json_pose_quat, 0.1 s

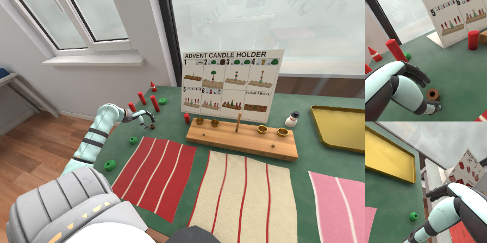R 610 -400 161, 0 0 -100, 97 -26 0, 81, tips 13 -10 103, 18 89 104, 3 90 105. L 374 551 29, 15 -39 -91, -93 -36 0, 40, tips 13 -13 105, 18 -65 105, 4 -66 105. Base. Head 42 36. Camera 182 59 510, 44 54 -72, 65 -74 -16
{"right": {"position": [0.610, -0.400, 0.161], "rotation": [0.002, 0.794, 0.608, 0.000], "gripper": 0.081, "thumb": [0.013, -0.010, 0.103], "index": [0.018, 0.089, 0.104], "middle": [0.003, 0.090, 0.105]}, "left": {"position": [0.374, 0.551, 0.029], "rotation": [0.122, 0.806, -0.551, 0.179], "gripper": 0.040, "thumb": [0.013, -0.013, 0.105], "index": [0.018, -0.065, 0.105], "middle": [0.004, -0.066, 0.105]}, "base": [0.000, 0.000, 0.000], "head": [0.732, 0.630]}

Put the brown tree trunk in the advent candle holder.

{"left": {"position": [0.374, 0.550, 0.021], "rotation": [0.121, 0.807, -0.550, 0.178], "index": [0.018, -0.066, 0.105]}}
